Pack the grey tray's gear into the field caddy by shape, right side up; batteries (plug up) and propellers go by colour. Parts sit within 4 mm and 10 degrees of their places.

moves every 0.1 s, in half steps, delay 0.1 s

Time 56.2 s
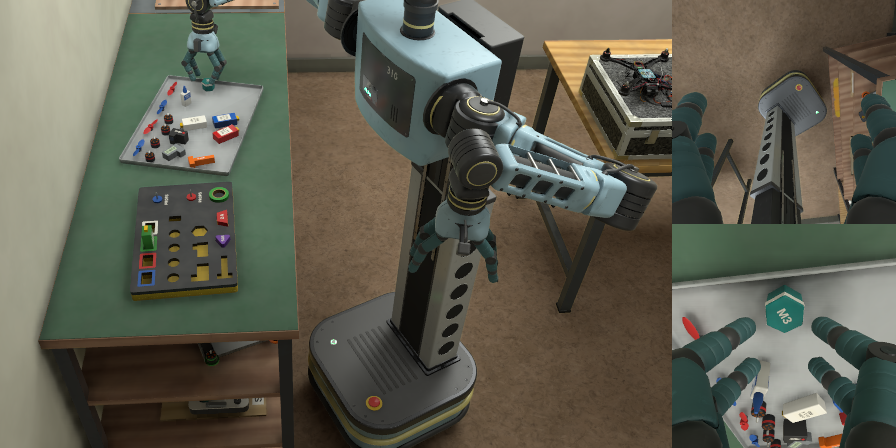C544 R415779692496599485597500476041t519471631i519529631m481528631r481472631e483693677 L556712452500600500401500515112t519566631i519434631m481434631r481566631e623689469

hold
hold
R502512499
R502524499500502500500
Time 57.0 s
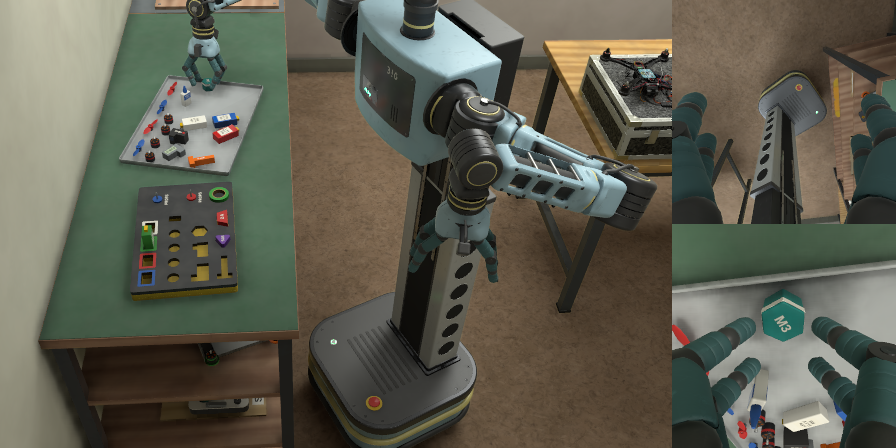C544 R415783692496599485597500475041t519471631i519529631m481528631r481472631e481693676 L556712452500600500401500515112t519566631i519434631m481434631r481566631e623689469

hold
hold
R502498499
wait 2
R502500499t500506500i500494500m500494500r500506500
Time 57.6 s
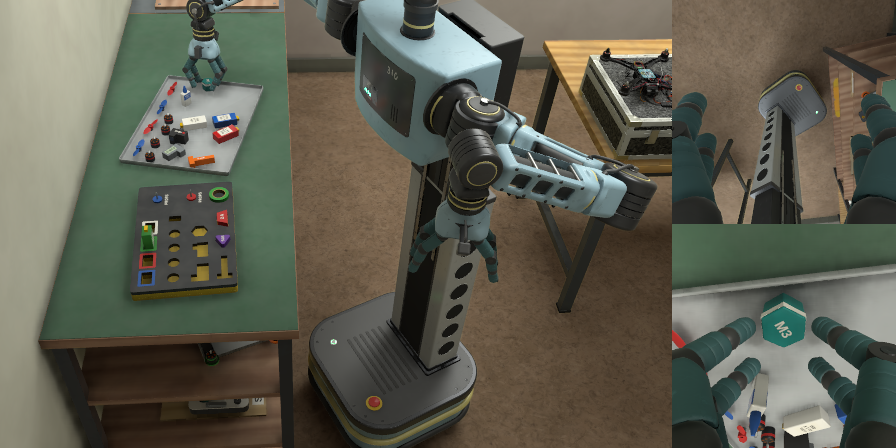C544 R415784692496599485597500475041t519471631i519529631m481528631r481472631e480693676 L556712452500600500401500515112t519566631i519434631m481434631r481566631e623689469

R502502499t500512500i500488500m500488500r500512500
Rt500512500i500487500m500488500r500512500
Rt500509500m500488500r500511500
Rt500502499i500494498m500499499r500501499
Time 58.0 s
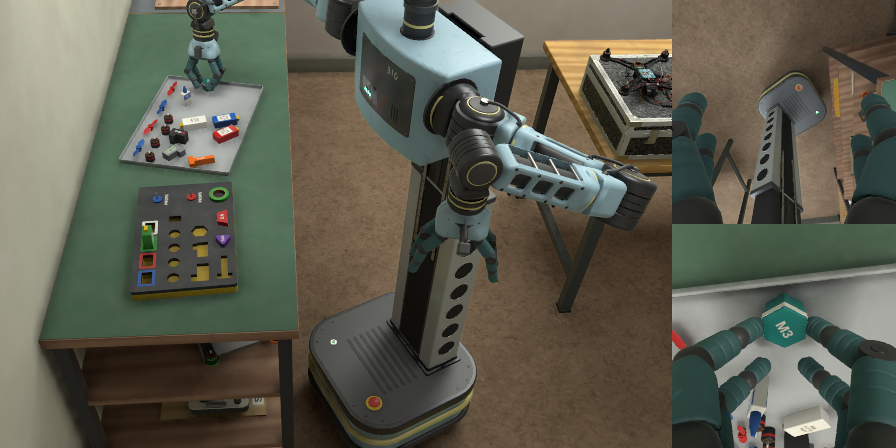C544 R415784692496599485597500475028t519479632i519523632m481518631r481482631e479693675 L556712452500600500401500515112t519566631i519434631m481434631r481566631e623689469

R502498499t500505497i500489495m500496497r500504497
R502484496t500508496i500485494m500494496r500506496
R502464489i500486495
R505440462t500511497i500484495m500494498r500506498
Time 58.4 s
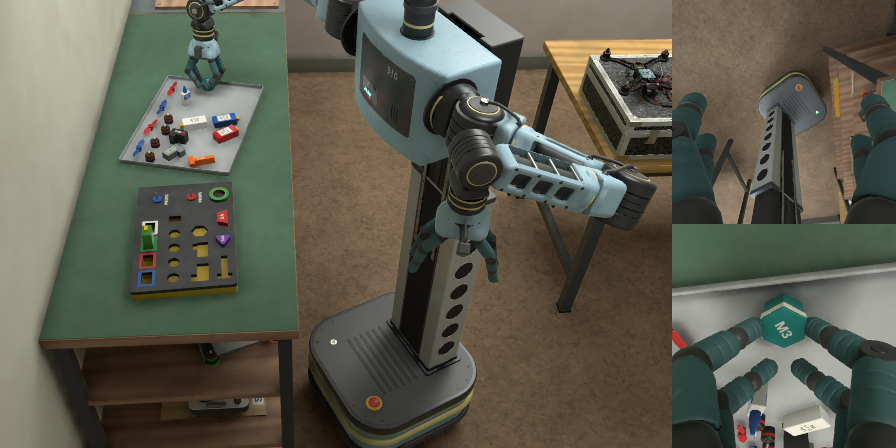C544 R415784692496599485597500475027t519479631i519522631m481512628r481488628e480693676 L555712452500600500401500515112t519566631i519434631m481434631r481566631e623689469

R509426433500502500500
R512426394
R513434364500504500500
R513454340500504500500
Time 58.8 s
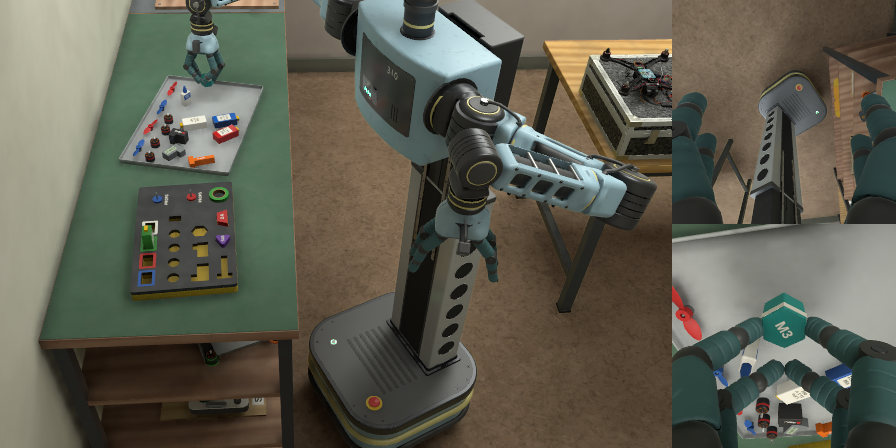C544 R416774681496599485597500474026t519479631i519522631m481508627r481492627e488693680 L556712452500600500401500515112t519566631i519434631m481434631r481566631e623689469

R513470327500504500500
R516486320500504500500
R517494318497504500500
R517498315497504500500
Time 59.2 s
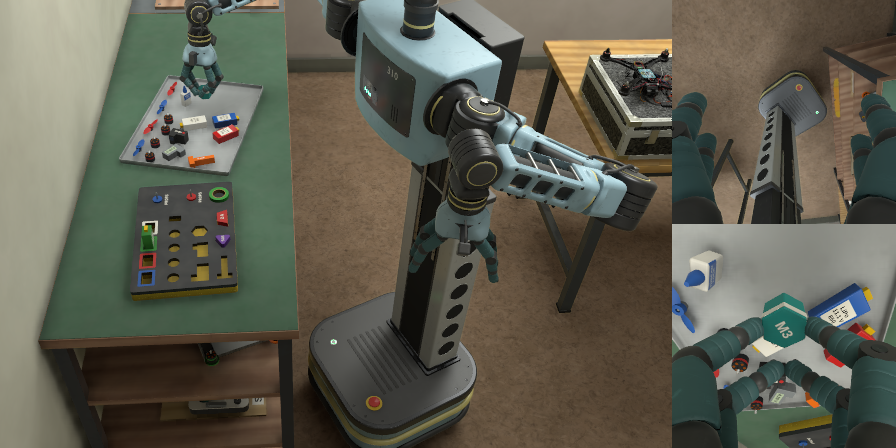C544 R418769657495599486596501472026t519479631i519522631m481508627r481492627e492691681 L556712452500600500401500515112t519566631i519434631m481434631r481566631e623689469

R517500315497504500500
R519500314497504500500
R520500315497504500500
R520500315497504500500
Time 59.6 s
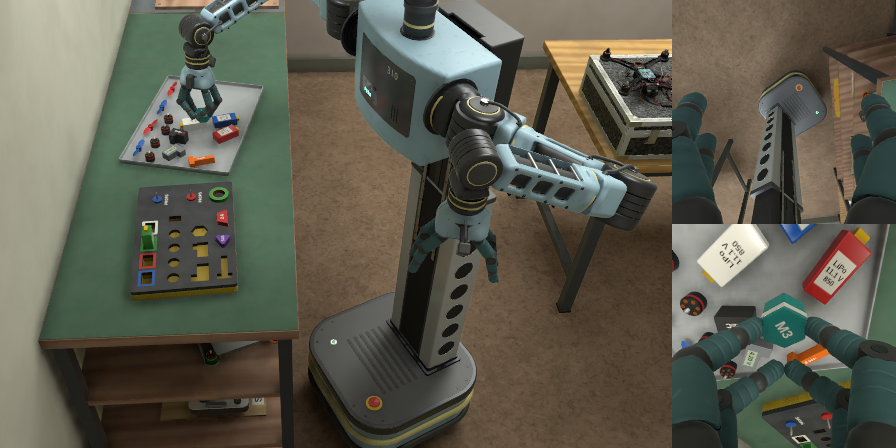C544 R420769629495599486595501470026t519479631i519522631m481508627r481492627e485690678 L556712452500600500401500515112t519566631i519434631m481434631r481566631e623689469

R518500317497504500500
R518500317497504500500e396500424
R518500319499504498500e393498409
R518500319499504498500e393496392
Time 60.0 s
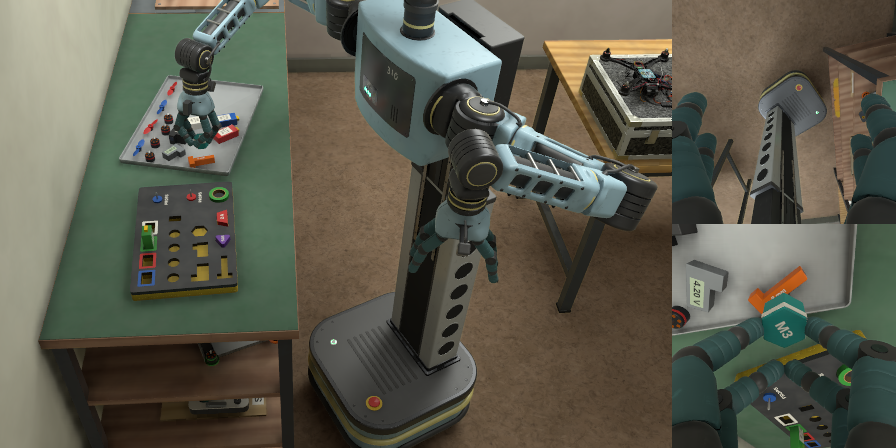C544 R423769602495599486595500467026t519479631i519522631m481508627r481492627e471691670 L556712452500600500401500515112t519566631i519434631m481434631r481566631e623689469

R518498319498504501500e400496382
R518498319498504501500e408498369
R519498321498504501500e420500361
R519498321498504501500e431502348
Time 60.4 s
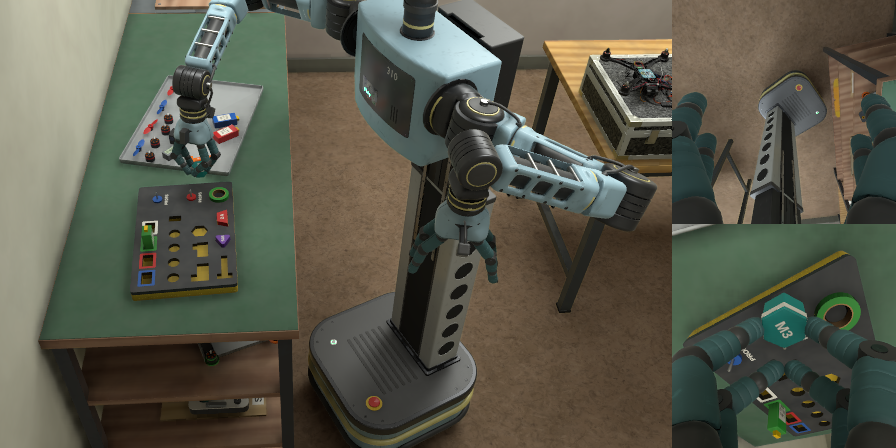C544 R426769575495599486594500465026t519479631i519522631m481508627r481492627e455690653 L555712452500600500401500515112t519566631i519434631m481434631r481566631e623689469

R518500324498504501500
R516508338497504500500
R515520358497504500500
R511530397
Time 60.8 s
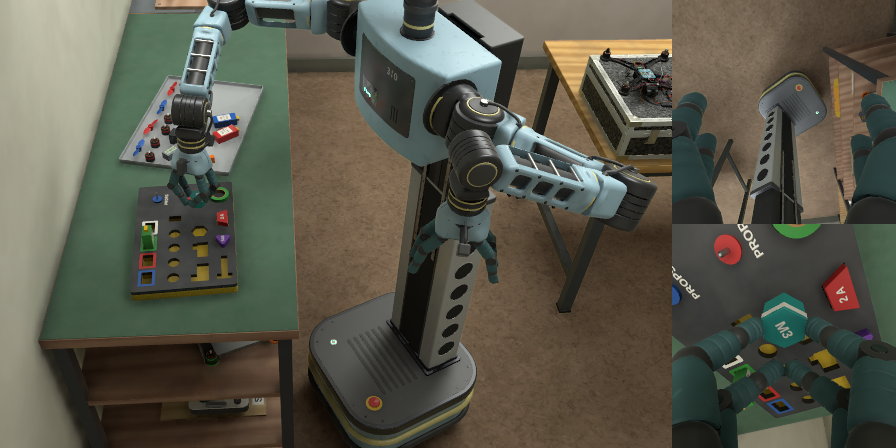C544 R428770549494599486593500463026t519479631i519522631m481508627r481492627e446691630 L556713452500600500401500515112t519566631i519434631m481434631r481566631e623689469

R507536437
R504532471
R500524490
R502514499
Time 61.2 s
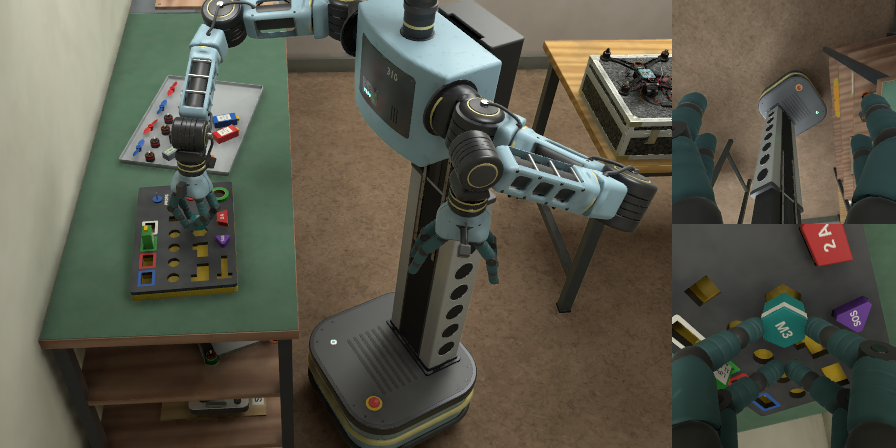C544 R429775538494599486593500463026t519479631i519522631m481508627r481492627e445694617 L556713451500600500401500515112t519566631i519434631m481434631r481566631e623689469

hold
hold
hold
hold
hold
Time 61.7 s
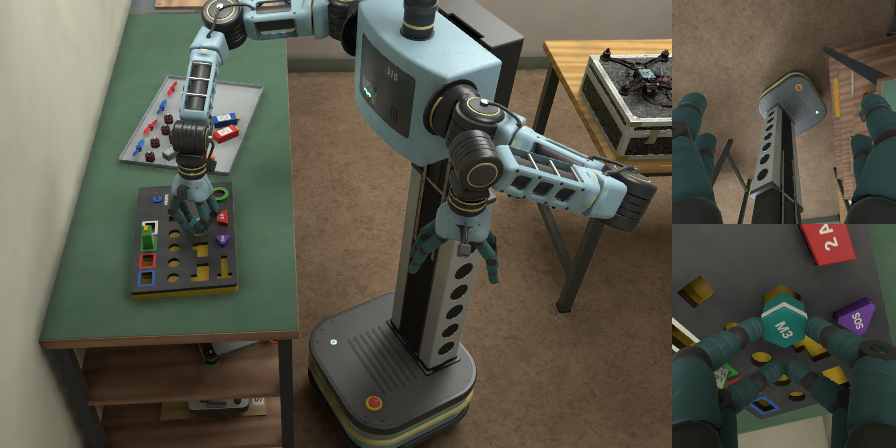C544 R429776537494599485593500462026t519479631i519522631m481508627r481492627e445695616 L556713452500600500401500515112t519566631i519434631m481434631r481566631e623689469

hold
R499500506
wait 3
R501498504
hold
hold
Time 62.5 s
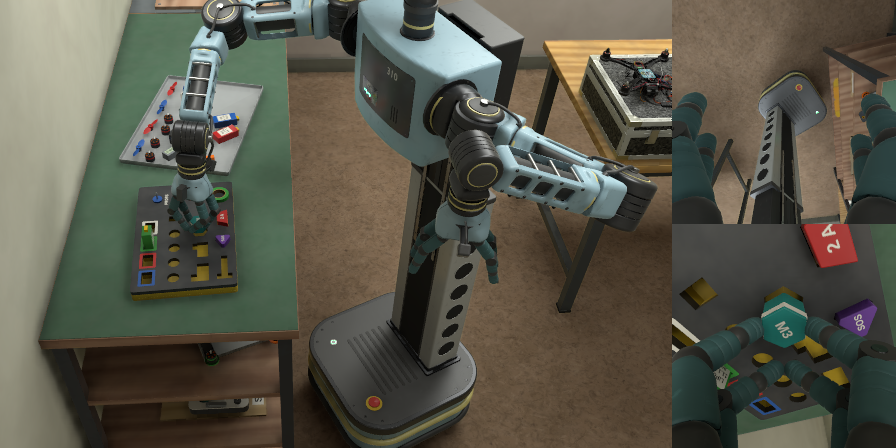C544 R429776538494599485593500463026t519479631i519522631m481508627r481492627e445695617 L556713452500600500401500515112t519566631i519434631m481434631r481566631e623689469

hold
R501502502
R500504503
R500508503
R501510504
R502512503
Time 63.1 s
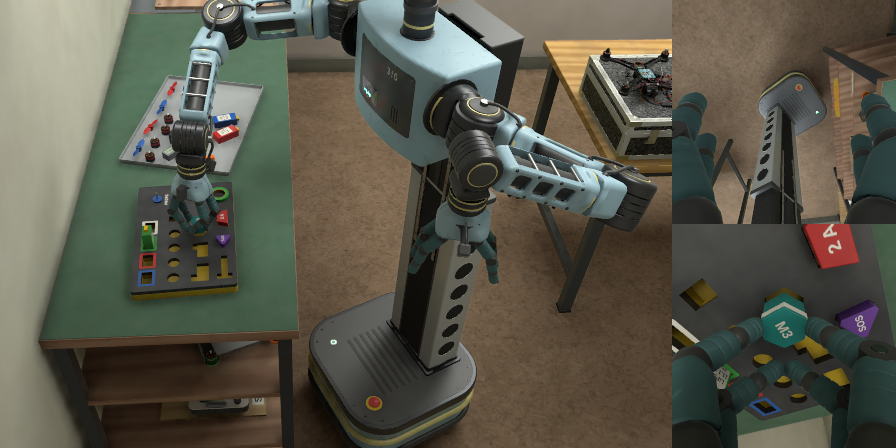C544 R429777538494599485593500462026t519479631i519522631m481508627r481492627e445695617 L556713452500600500401500515112t519566631i519434631m481434631r481566631e623689469

R502514503
R501514502
R501514502
hold
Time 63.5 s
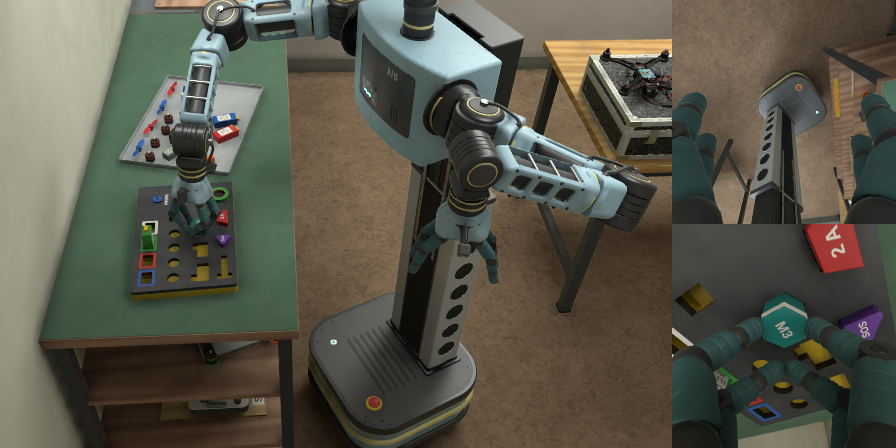C544 R429779538494599485593500462026t519479631i519522631m481508627r481492627e445696616 L556713452500600500401500515112t519566631i519434631m481434631r481566631e623689469

hold
hold
hold
R501502502t500507498i500488496
Rt500503499i500496499
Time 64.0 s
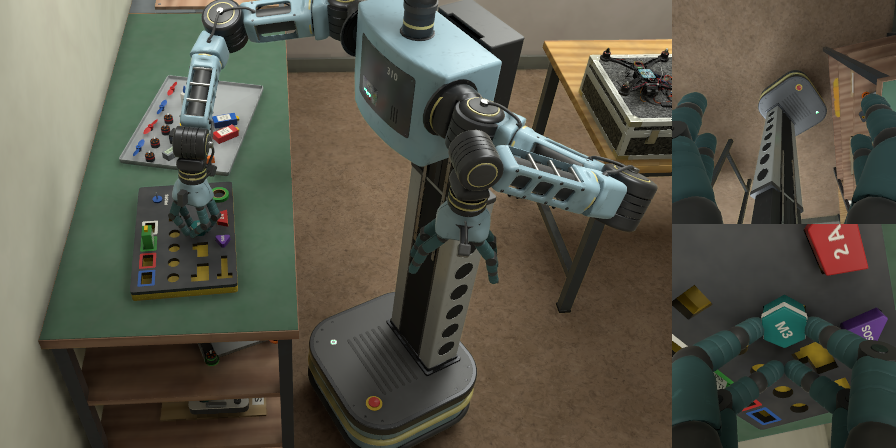C544 R429780538494599485593500463026t519479631i519522631m481508627r481492627e445697616 L556713452500600500401500515112t519566631i519434631m481434631r481566631e623689469

Rt500499500i500501500m500501500r500499500
R501498502t500497500i500503500m500503500r500497500
R501480504t500495500i500505500m500506501r500494501
R499460508t500493500i500506500m500514503r500486503
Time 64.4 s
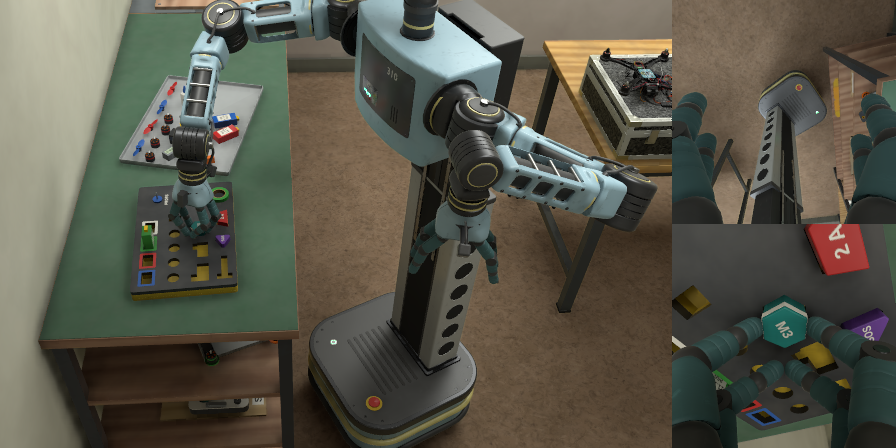C544 R429781538494599485593500463030t519477631i519524632m481509627r481492627e445697616 L556713452500600500401500515112t519566631i519434631m481434631r481566631e623689469

R484450533499498498500t500497500i500502499m500514503r500486503
R468454562499496498500m500512503r500488503
R446470601500492500500t500501500i500499500r500493502
R430484630500488500500m500504501r500496501e515482599
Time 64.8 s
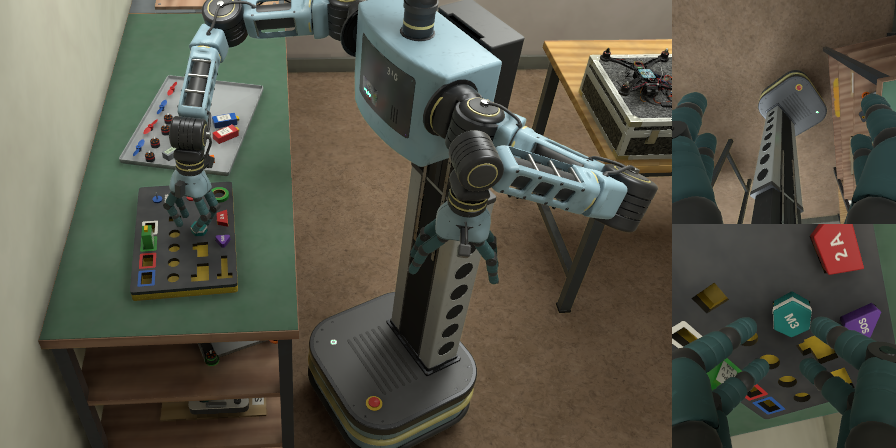C544 R427775541495599485593500463039t519472631i519528631m481522630r481478630e445695620 L556713451500600500401500515112t519566631i519434631m481434631r481566631e623689469

R417492651500486500500r500497500
R415496657500484500500m500502500r500498500
R413498661501484502500
R413498661501484502500
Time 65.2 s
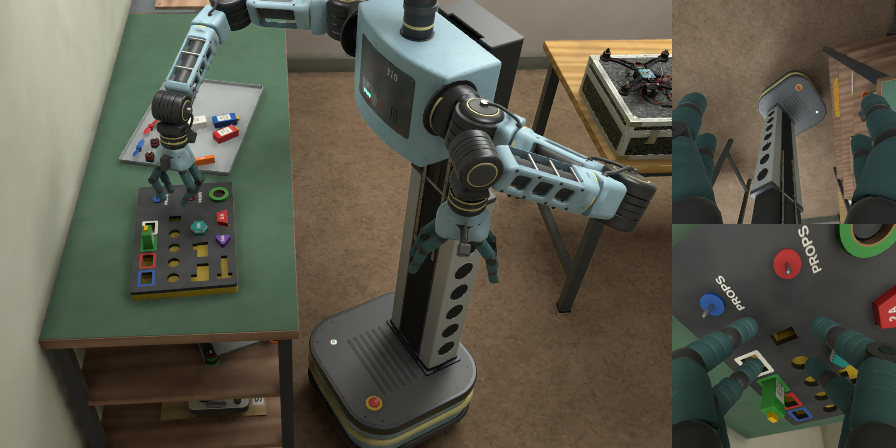C544 R416773561496599484595499469038t519473631i519527631m481526631r481474631e447693636 L556712452500600500401500515112t519566631i519434631m481434631r481566631e623689469

R413498661501484502500
R413500661501486502500
R415506657501486502500
R421512648501486502500e513502522
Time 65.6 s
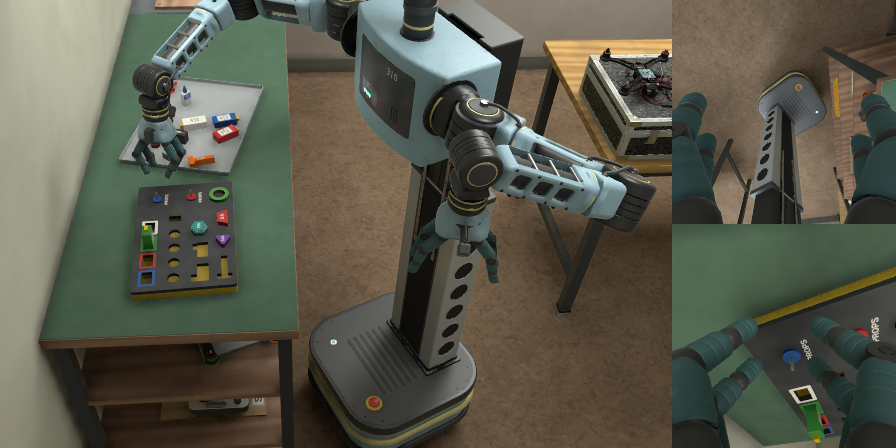C544 R402773585497599484597500477038t519473631i519527631m481527631r481473631e452693647 L556712452500600500401500515112t519566631i519434631m481434631r481566631e623689469

R435526623501488502500
R452538595
R470542558503494500500
R485536530
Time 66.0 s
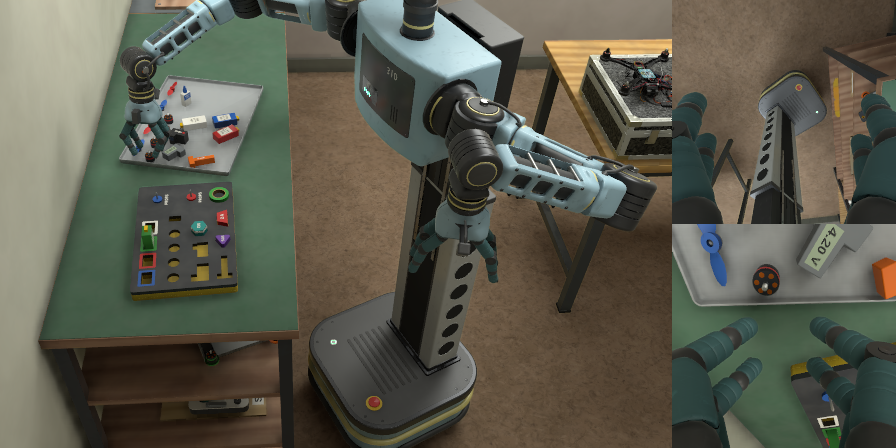C544 R391776605498599484599499484038t519473631i519527631m481527631r481473631e454694650 L556712452500600500401500515112t519566631i519434631m481434631r481566631e623689469

R495524511
hold
hold
hold
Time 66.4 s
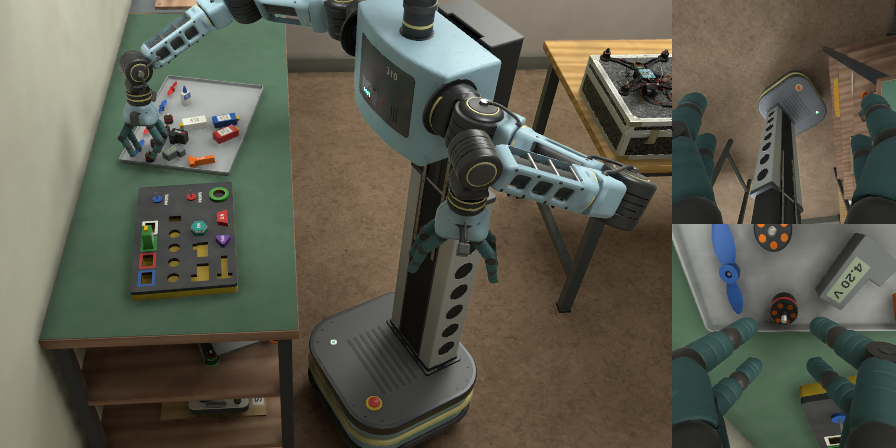C544 R389781608498599485599500485038t519473631i519527631m481527631r481473631e453696648 L555712452500600500401500515112t519566631i519434631m481434631r481566631e623689469

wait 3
R502498499
hold
hold
R502512499
R502524499498500501500
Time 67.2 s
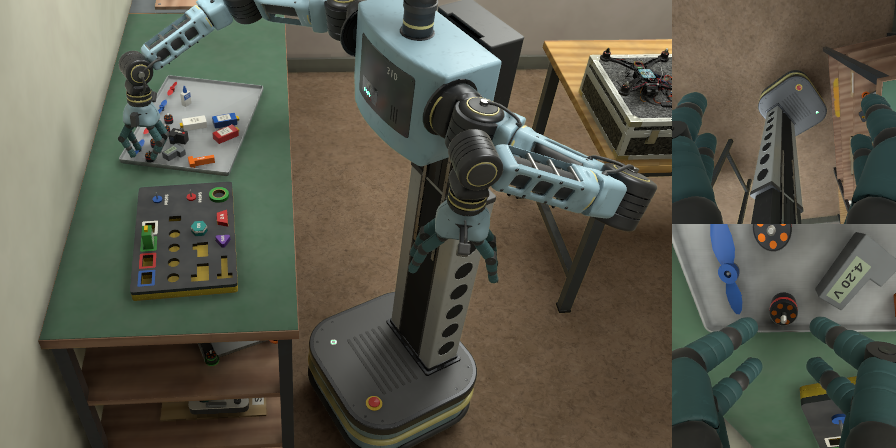C544 R389781608498599485599500485038t519473631i519527631m481527631r481473631e453696648 L556712452500600500401500515112t519566631i519434631m481434631r481566631e623689469

R503530500
R501528502
R503518500
hold
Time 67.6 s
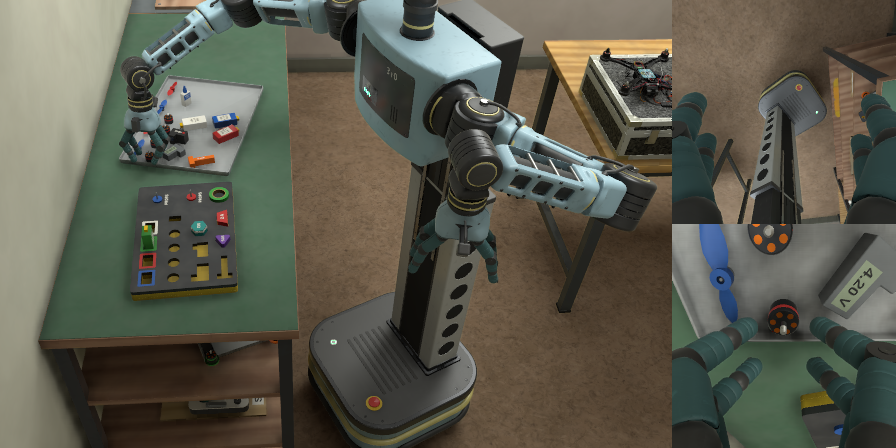C544 R389785608498599484599500485038t519473631i519527631m481527631r481473631e453698647 L556712452500600500401500515112t519566631i519434631m481434631r481566631e623689469

hold
hold
hold
R501502502t500512500i500488500m500488500r500511500
hold
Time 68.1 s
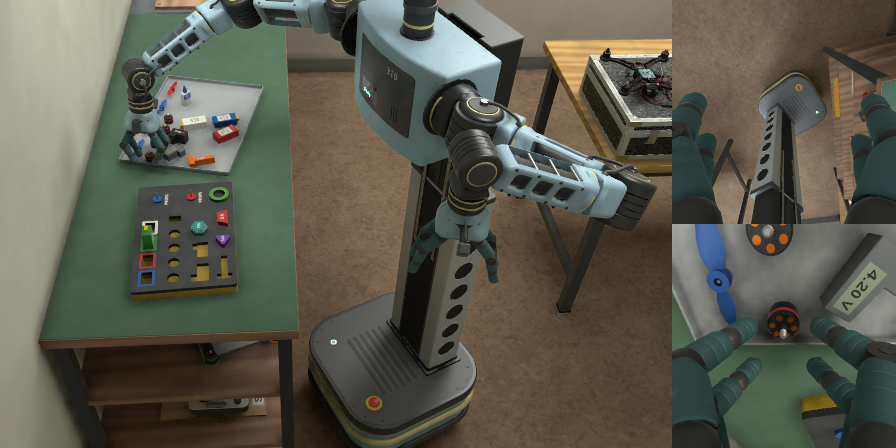C544 R389786608497599484599500485037t519473631i519527631m481527631r481474631e452698646 L556712452500600500401500515112t519566631i519434631m481434631r481566631e623689469

Rt500512500i500487500m500488500r500512500
Rt500501500i500497499m500498500r500502500
Rt500503498i500493497m500497498r500503498
R503498500
R502484499t500507498i500490497m500494498r500506498
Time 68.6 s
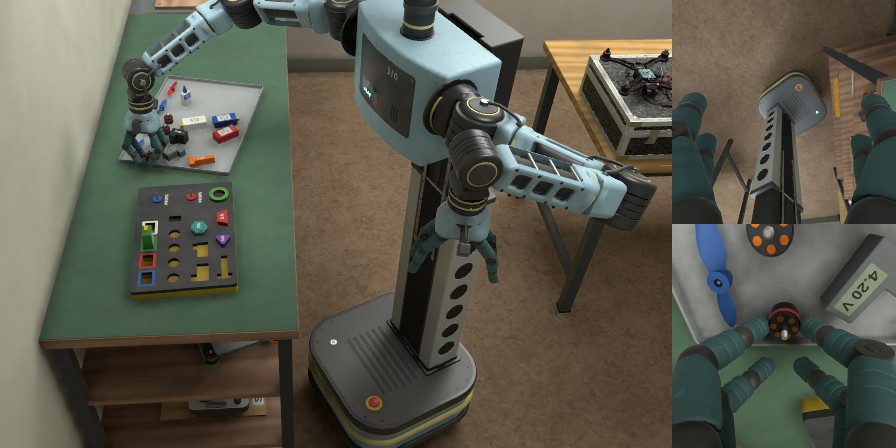C544 R389786608497599484599500485021t519482631i519519632m481516631r481484631e452699646 L556712452500600500401500515112t519566631i519434631m481434631r481566631e623689469

R504464492500498500500r500504499
R512440472500492500500
R522422448500484500500
R536420412500474500500
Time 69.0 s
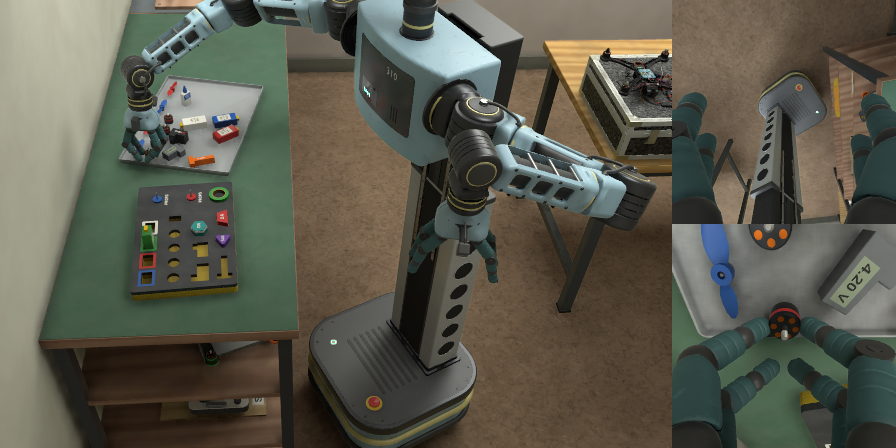C544 R389782607498599484599500486020t519483631i519519632m481510629r481489629e453697647 L555712452500600500401500515112t519566631i519434631m481434631r481566631e623689469

R547426382500466500500
R555444359500460500500
R559462347500458500500
R563478342499456498500e467494425
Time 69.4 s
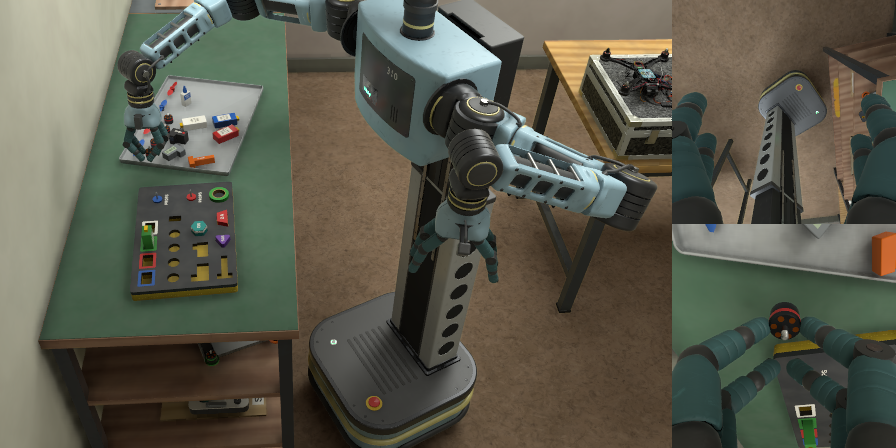C544 R395771592499599484600501501020t519483631i519519632m481510629r481489629e452693646 L556712452500600500401500515112t519566631i519434631m481434631r481566631e623689469

R563488339499456498500e467496411
R565494338499454498500
R565498338500454500500
R565498338500454500500
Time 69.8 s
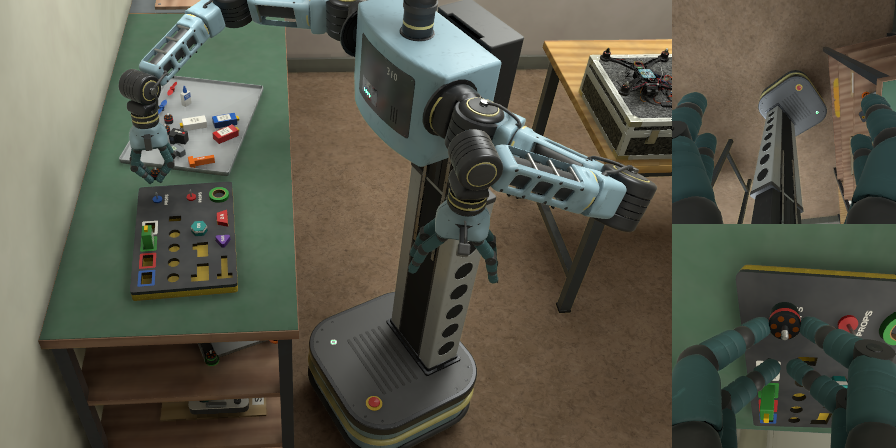C544 R404769568504599485597500524020t519483631i519519632m481510629r481489629e447692634 L556712452500600500401500515112t519566631i519434631m481434631r481566631e623689469

R565498338500454500500
R566498339498456501500
R562502344498456501500
R552516371498464501500
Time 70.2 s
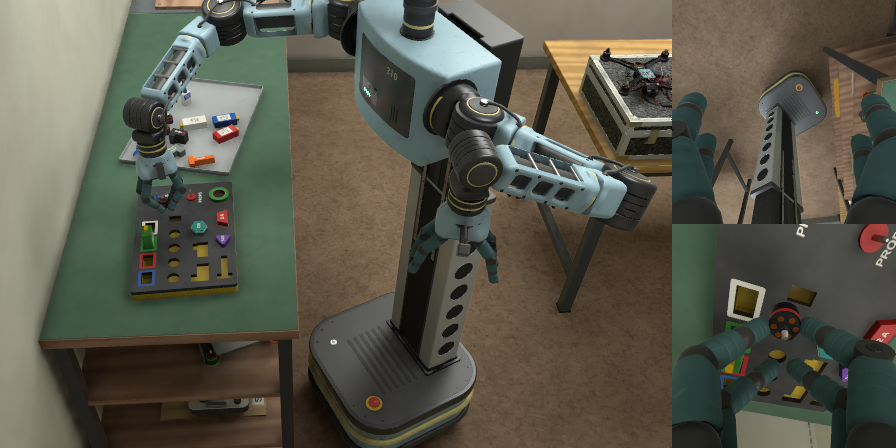C544 R414769543507599487589499546020t519483631i519519632m481510629r481489629e445694616 L556712452500600500401500515112t519566631i519434631m481434631r481566631e623689469

R540534404497474500500
R524546444497484500500
R513548474
R505538494
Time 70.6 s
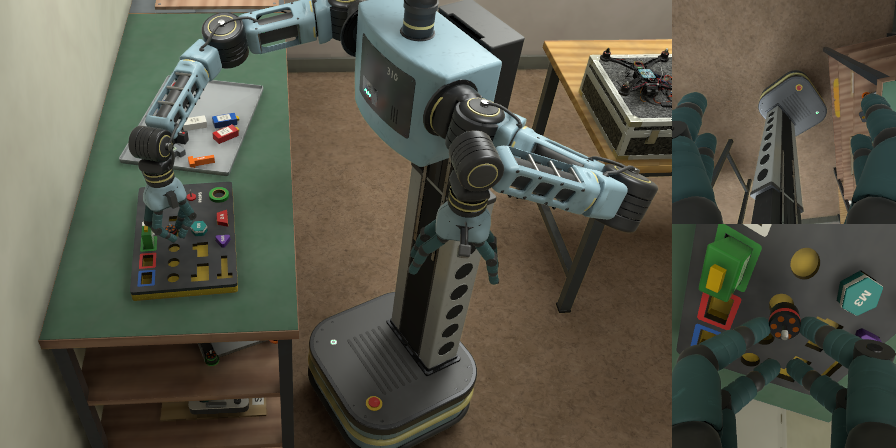C544 R420772527509599488580499559020t519483631i519519632m481510629r481489629e447698600 L556713451500600500401500515112t519566631i519434631m481434631r481566631e623689469

R503526500
hold
hold
hold
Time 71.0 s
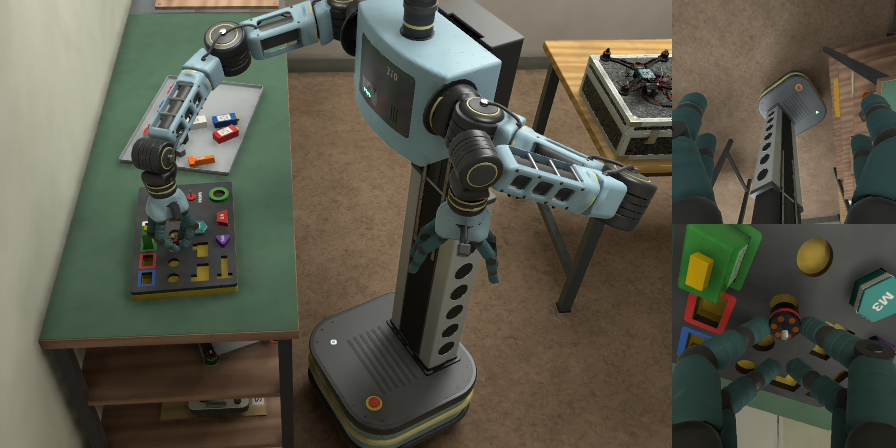C544 R421778524510599487579500561020t519483631i519519632m481510629r481489629e448700597 L556712452500600500401500515112t519566631i519434631m481434631r481566631e623689469

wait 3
R501498504
R499498506
hold
hold
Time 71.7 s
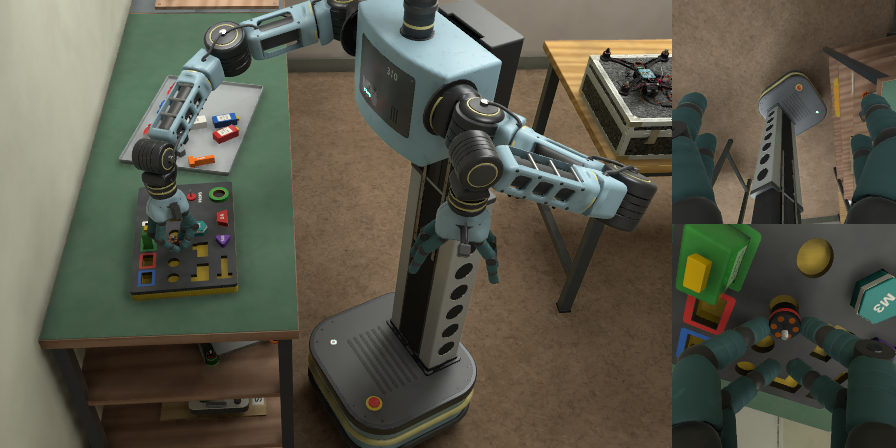C544 R421778525510599487579500561020t519483631i519519632m481510629r481489629e448701598 L556713452500600500401500515112t519566631i519434631m481434631r481566631e623689469

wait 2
R501500502
R501504502
R501506502
R501508502
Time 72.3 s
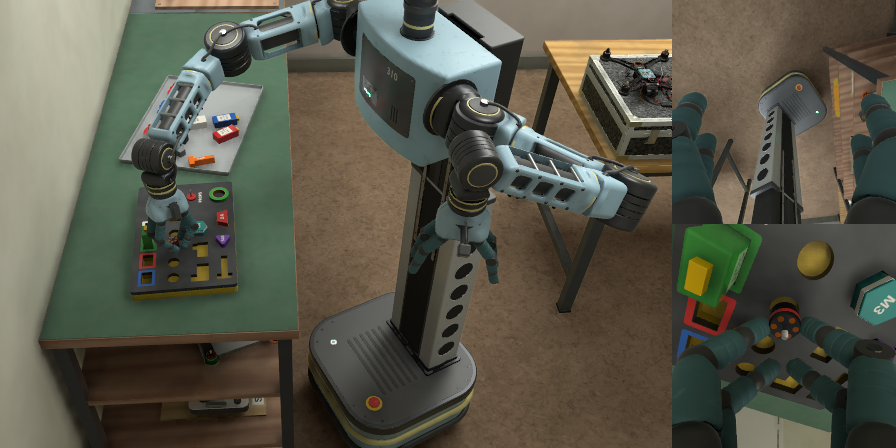C544 R421778525510599487579500561020t519483631i519519632m481510629r481489629e448701598 L556713452500600500401500515112t519566631i519434631m481434631r481566631e623689469

R500510503
R501512502
R501512502
R501510502
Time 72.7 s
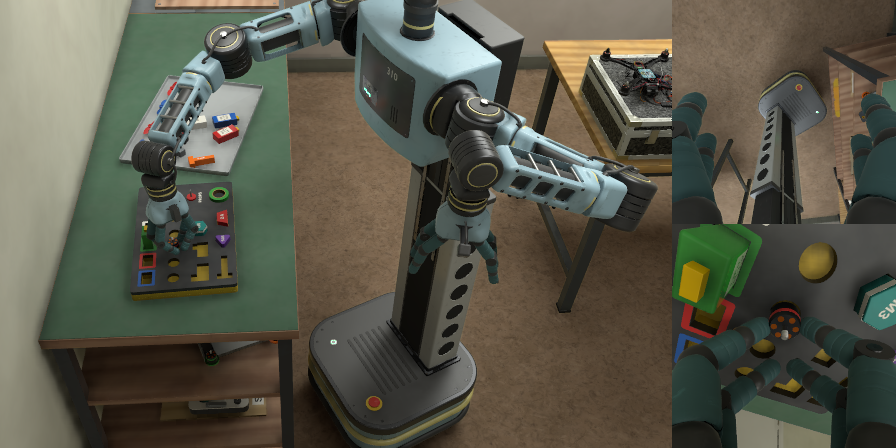C544 R421780525510599487579500561020t519483631i519519632m481510629r481489629e448701597 L556713452500600500401500515112t519566631i519434631m481434631r481566631e623689469

hold
R501504504
hold
hold
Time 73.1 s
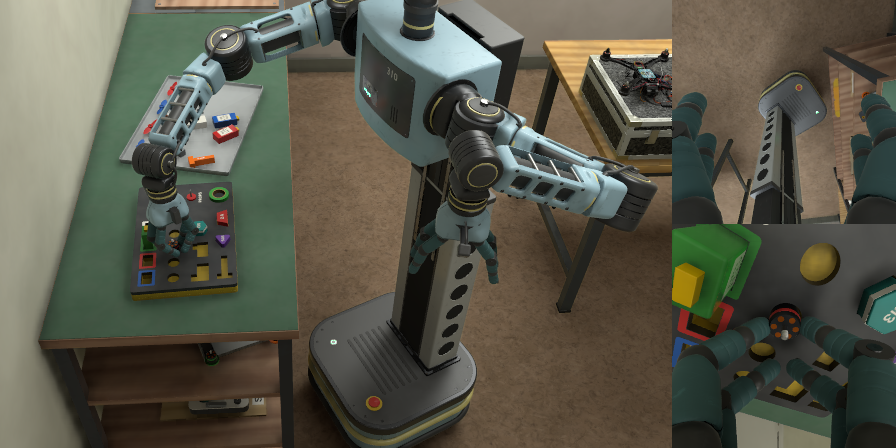C544 R421781525510599487579500561020t519483631i519519632m481510629r481489629e449702596 L556713451500600500401500515112t519566631i519434631m481434631r481566631e623689469

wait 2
R501500502t500503499i500495498
Rt500501500i500501500
R501502502t500498500i500502500m500502500r500498500
R502496503t500495500i500504500m500505500r500495500
R502478503t500493500i500506500m500510501r500491501
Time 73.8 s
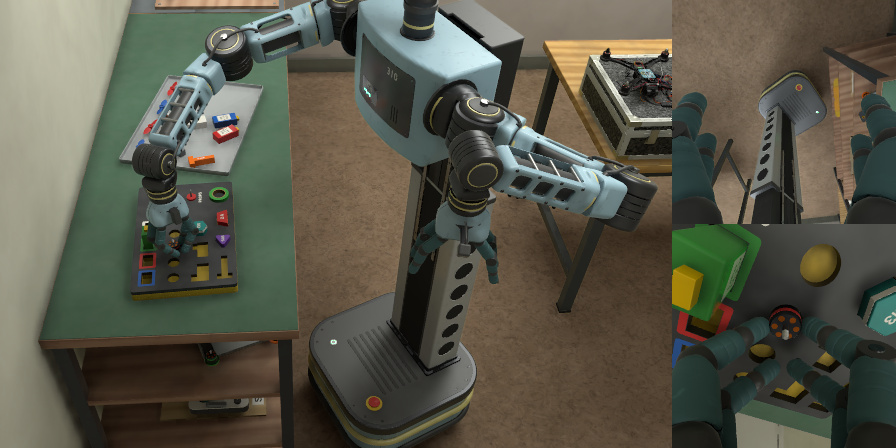C544 R421781525510599487579500561023t519481631i519521632m481510629r481488629e449702596 L556713452500600500401500515112t519566631i519434631m481434631r481566631e623689469

R502456506i500506500m500510502r500491502
R499432520500498500500t500498500i500502500m500509502r500492502
R498424546500494500500i500499499
R493438591500486500500
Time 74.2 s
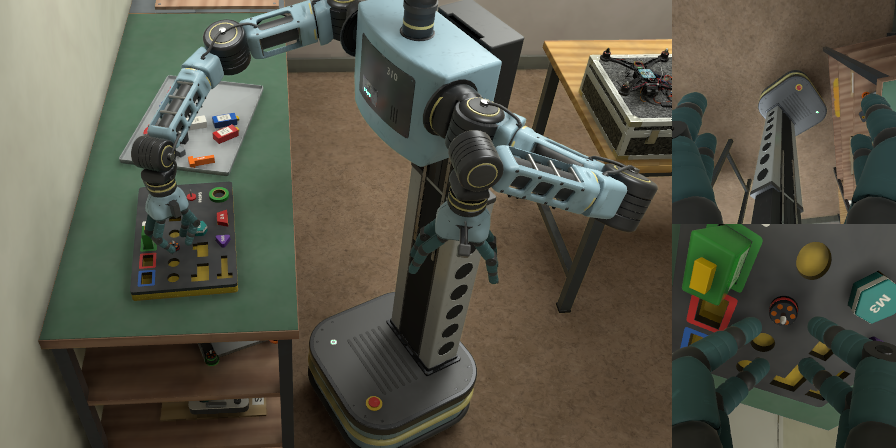C544 R421775526509599487579500562034t519476631i519526632m481521630r481479631e448700598 L556713451500600500401500515112t519566631i519434631m481434631r481566631e623689469

R489462635500480500500e483464622
R488484667502474499500m500501500r500499500
R486494683502472499500m500501500r500499500
R486498690500470497500
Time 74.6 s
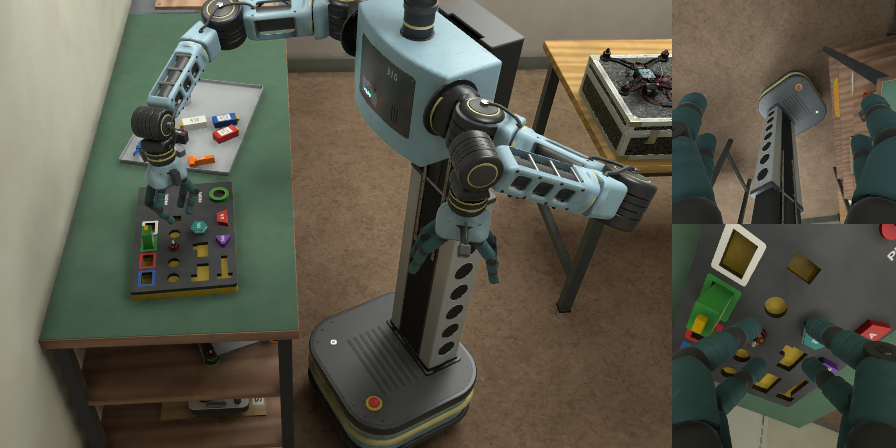C544 R419769544510599488572501569032t519476631i519524631m481523631r481477631e445694615 L556713452500600500401500515112t519566631i519434631m481434631r481566631e623689469

R486500690500470497500
R488500692500470497500
R486500690502472499500
R486500690502472499500
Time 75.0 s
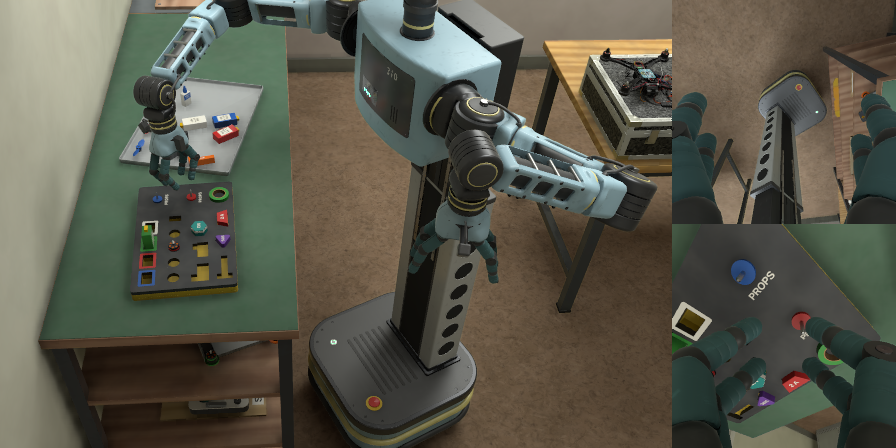C544 R416769572512599490561501579032t519476631i519524631m481523631r481477631e448692637 L556712452500600500401500515112t519566631i519434631m481434631r481566631e623689469

R486502690502472499500
R489502691502470499500
R488502689502470499500
R489506686502470499500
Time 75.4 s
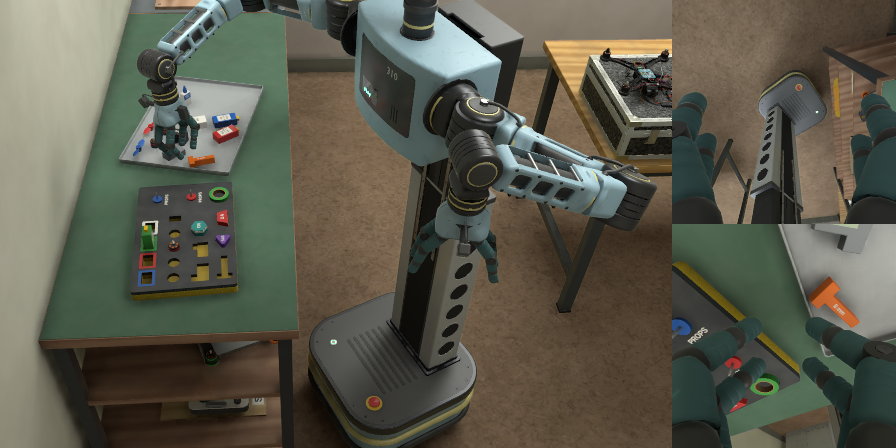C544 R414769600514599492549501587032t519476631i519524631m481523631r481477631e456692654 L556712452500600500401500515112t519566631i519434631m481434631r481566631e623689469

R488514674501472502500
R491530648503478500500
R495544611503484500500
R498546570502490499500
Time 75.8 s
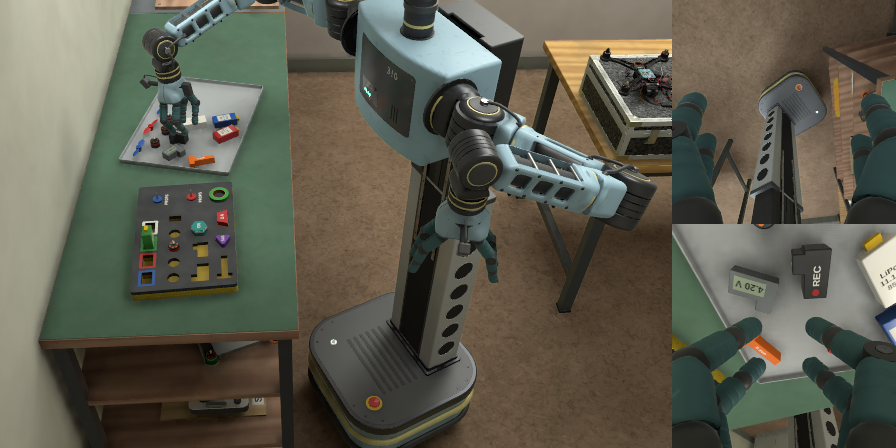C544 R411772625515599494536501593032t519476631i519524631m481523631r481477631e465692665 L556712452500600500401500515112t519566631i519434631m481434631r481566631e623689469

R499540537
hold
R502512506501498502500
hold
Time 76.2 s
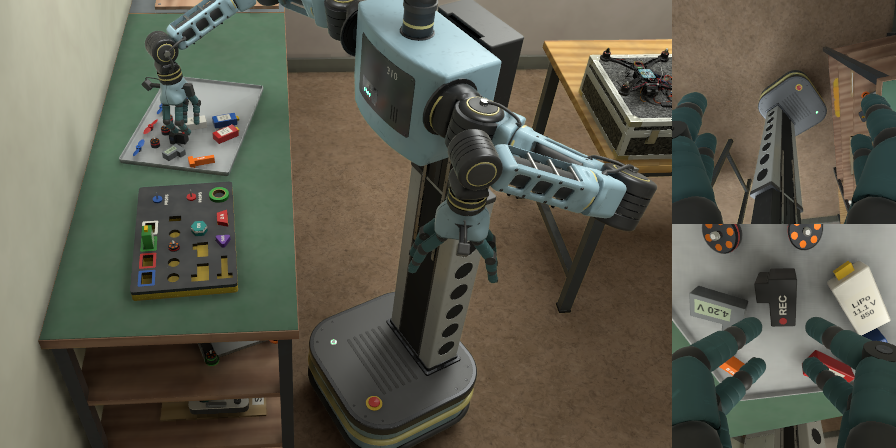C544 R411778631516599495533500594032t519476631i519524631m481523631r481477631e466693665 L555712452500600500401500515112t519566631i519434631m481434631r481566631e623689469

hold
hold
hold
hold
hold
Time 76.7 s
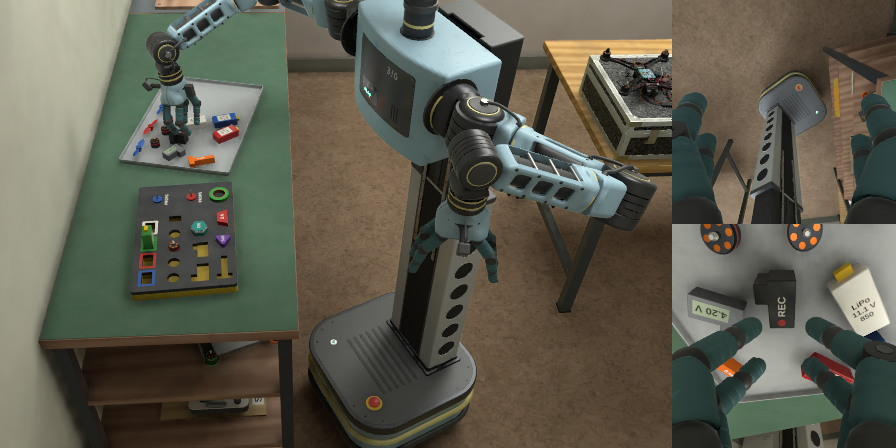C544 R411778632515599495533500594032t519476631i519524631m481523631r481477631e466693665 L555712452500600500401500515112t519566631i519434631m481434631r481566631e623689469

R502498499
R503498498
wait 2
R502500499
hold
